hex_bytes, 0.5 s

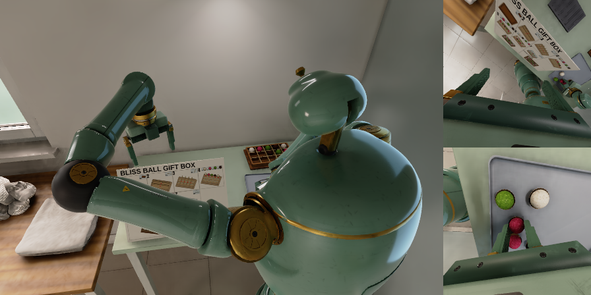R 209 852 704, 2 100 0, -40 0 92, 30. L -223 458 582, 0 100 0, 81 0 58, 110. Base. Camera 891, -2 61 79, 100 3 0

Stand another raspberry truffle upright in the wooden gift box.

771A3C54A7DB80B726BE5800800800800800800000800800800
